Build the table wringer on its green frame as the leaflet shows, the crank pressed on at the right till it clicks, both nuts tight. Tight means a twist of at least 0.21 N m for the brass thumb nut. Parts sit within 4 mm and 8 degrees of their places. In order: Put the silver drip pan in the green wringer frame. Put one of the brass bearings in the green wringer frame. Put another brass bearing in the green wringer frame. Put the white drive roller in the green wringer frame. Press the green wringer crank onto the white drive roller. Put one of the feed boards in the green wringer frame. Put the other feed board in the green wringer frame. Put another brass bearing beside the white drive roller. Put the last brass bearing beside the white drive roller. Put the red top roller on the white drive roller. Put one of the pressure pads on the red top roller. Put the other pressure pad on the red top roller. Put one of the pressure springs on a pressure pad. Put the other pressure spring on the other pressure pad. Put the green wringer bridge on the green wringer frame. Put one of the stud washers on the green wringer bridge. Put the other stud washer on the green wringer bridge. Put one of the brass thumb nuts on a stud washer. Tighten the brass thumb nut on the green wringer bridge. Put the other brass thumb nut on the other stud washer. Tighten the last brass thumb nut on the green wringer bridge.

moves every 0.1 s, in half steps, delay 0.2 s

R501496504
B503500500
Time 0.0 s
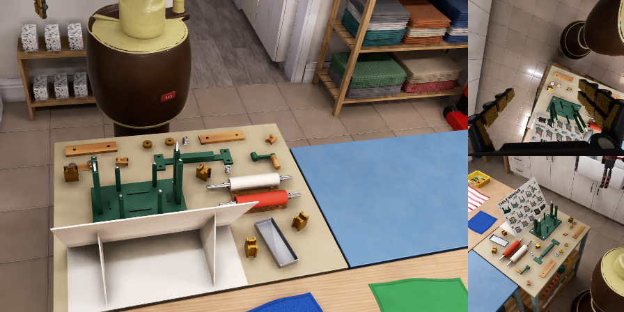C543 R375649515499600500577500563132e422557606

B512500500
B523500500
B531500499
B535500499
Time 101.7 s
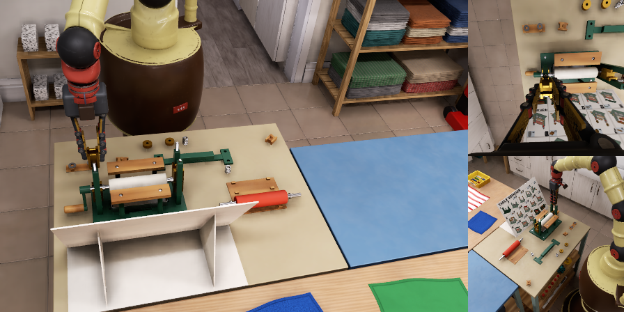C543 R431698459500600498596500527025e442578551

R500504503
R500504503
R500504503
hold
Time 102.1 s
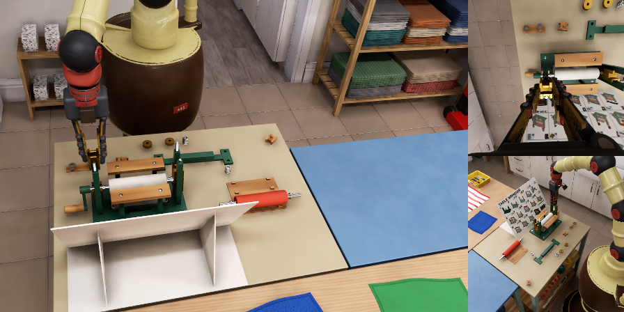C543 R431700459500600498596500527025e442579551

hold
hold
R501516504
R501538504
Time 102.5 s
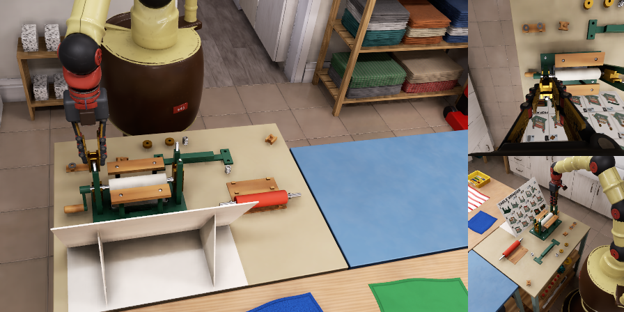C543 R431701459500600498596500527025e442579551

R500554503
R500554503
R500546503
R501536504
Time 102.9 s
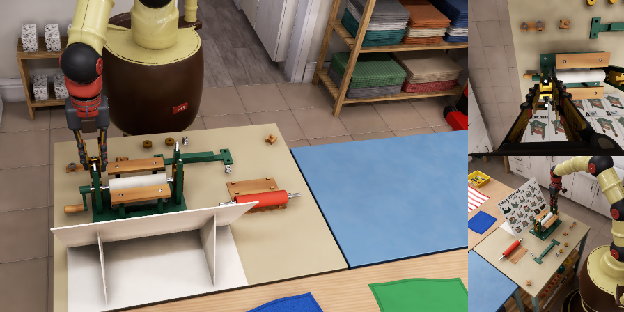C543 R431710459500600499596500527025e441583546

R501524504
R500514503
R500504503
R500500503500500500514
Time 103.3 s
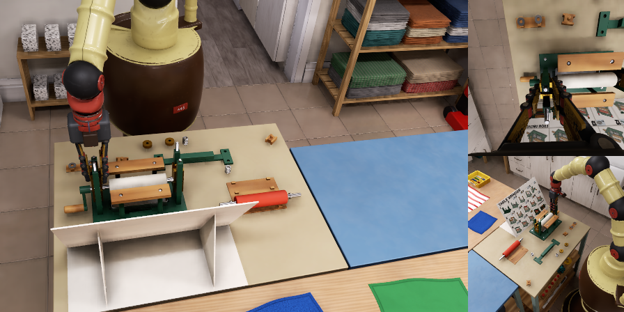C543 R431718459500600498596500527025e441586544

R501498504500500500510
hold
hold
hold
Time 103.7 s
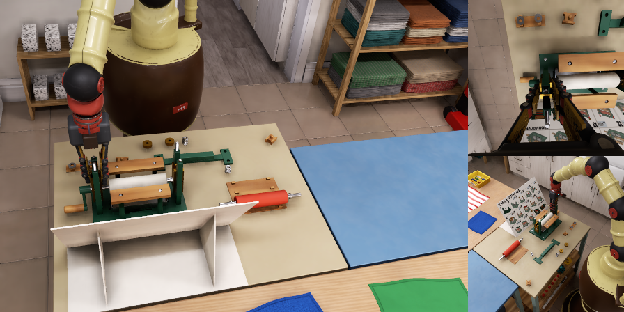C543 R431719459500600499596500527025e441586544

hold
hold
hold
hold
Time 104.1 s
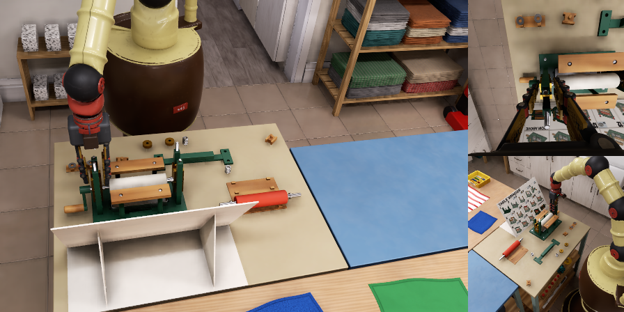C543 R431719459500600499596500527035e441586544

hold
R500468503
R501438502500500500522
R501410502500502500500
R506402505500508500500
R522398506500516500500
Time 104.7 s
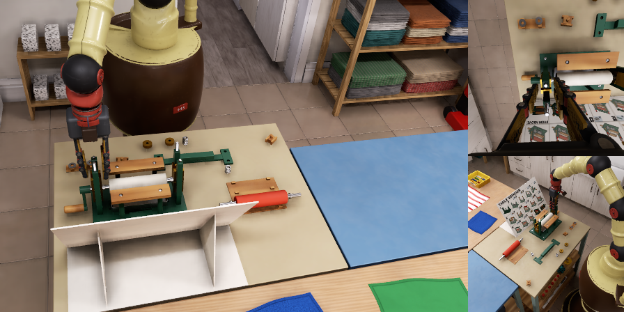C543 R431709459500600499596500527035e441582548

R546402508502524499500
R574424512502530499500
R596450515502534499500
R609478518502538499500
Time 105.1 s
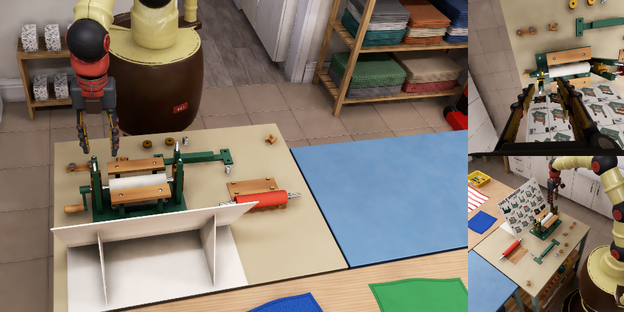C543 R440690460500600498599500511057e446574556

R612494518502540499500
R610508519502540499500
R610516519502542499500
R608526521502544499500
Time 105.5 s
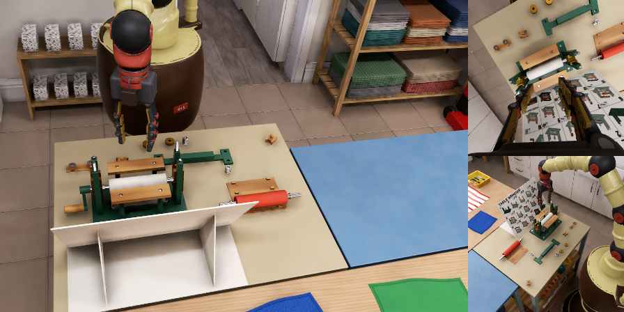C543 R463688463500600499599500483057e455573558

R609530518500544497500
R606534518500544497500
R605536516499544498500
R602540518499546498500
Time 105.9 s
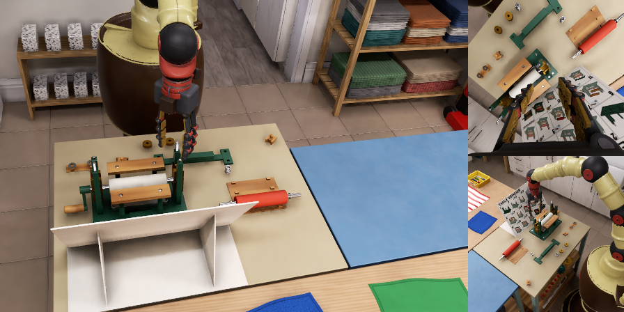C543 R486695466500600499588500453057e464576556

R602544518500544497500
R600548520500544497500
R600550517502542499500
R598552516499540498500
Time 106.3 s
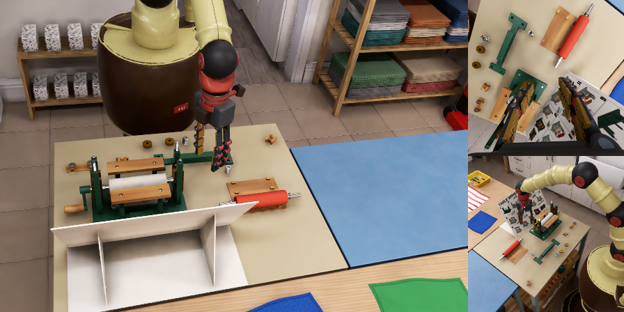C543 R507705469500600500569500427057e475581553

R596556515499538498500
R592560516499536498500
R588562514500534497500
R576564515500530497500
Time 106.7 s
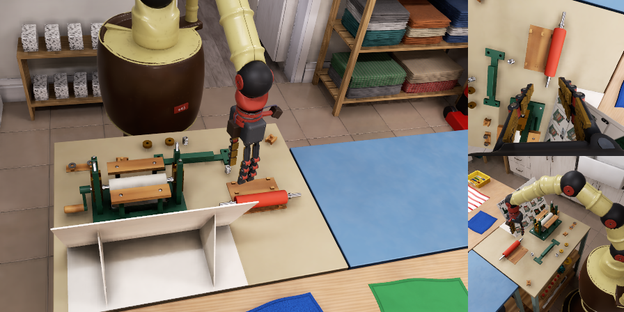C543 R528717471499600500546500411057e487589549

R561560511499524498500
R539546508499516498500
R518530504499508498500
R503514500499504498500
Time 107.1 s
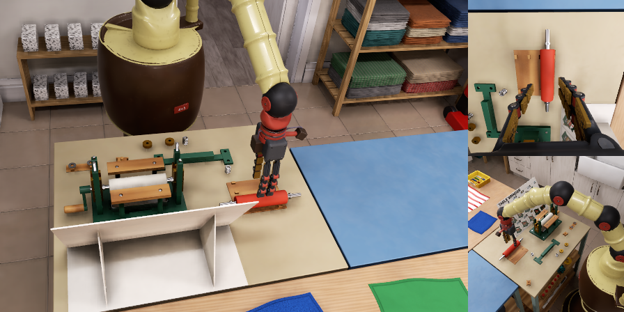C543 R541730473499600500529501404057e496599546

Re507506490
hold
hold
R498520501
